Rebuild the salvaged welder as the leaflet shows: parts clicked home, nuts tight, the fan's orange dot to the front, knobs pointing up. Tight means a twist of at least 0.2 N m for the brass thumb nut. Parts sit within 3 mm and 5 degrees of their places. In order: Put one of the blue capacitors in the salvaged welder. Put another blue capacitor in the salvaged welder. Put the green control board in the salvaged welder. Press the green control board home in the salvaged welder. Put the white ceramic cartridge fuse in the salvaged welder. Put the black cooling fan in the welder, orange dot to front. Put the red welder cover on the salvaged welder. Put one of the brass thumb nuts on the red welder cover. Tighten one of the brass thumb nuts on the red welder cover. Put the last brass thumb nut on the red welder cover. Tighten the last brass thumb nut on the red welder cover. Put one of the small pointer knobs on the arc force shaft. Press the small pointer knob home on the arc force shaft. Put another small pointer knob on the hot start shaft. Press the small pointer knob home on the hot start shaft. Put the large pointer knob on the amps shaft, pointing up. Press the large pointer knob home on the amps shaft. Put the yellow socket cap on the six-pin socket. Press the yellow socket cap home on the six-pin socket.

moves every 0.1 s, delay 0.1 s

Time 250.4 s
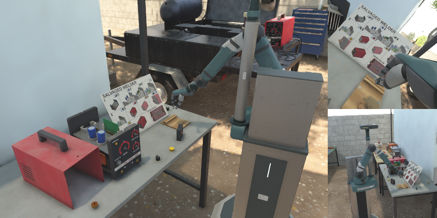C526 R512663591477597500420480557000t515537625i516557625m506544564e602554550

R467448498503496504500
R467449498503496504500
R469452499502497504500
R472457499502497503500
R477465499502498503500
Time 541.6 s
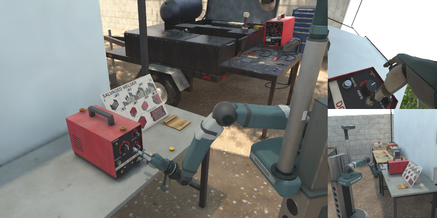C526 R469664472410484540492415448070t515489623i515604624m506543575e558614468

R511502515493497489500t500516501i500487501
R515502521489497485500t500514501i500487501
R517503524487498483500t500511500i500489500
R518504526486498483500t500513500i500489500
R518503526485499483500t500512500i500490500
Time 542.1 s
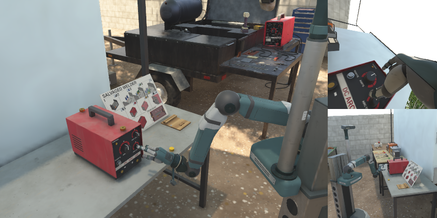C526 R473666478407504537480412458048t515504625i515590626m506543575e561602472

R517503526484500483500t500501500i500500499
R517504526483502483500t500506499i500494499m500500498
R517504526483503484500t500502500i500496500m501500500
R517504526483504485500
R516504526483505485500t500504500i500494500m500501500
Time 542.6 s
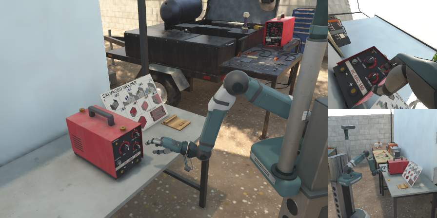C526 R484670492416545530450415487029t515517624i515577625m506543574e569585479

R516504525482506485500t500499500i500499500
R516504525482507485500t500499500i500501500
R516505526482508486500t500499500m500500501
R515505526482509487500
R515505525482509487500
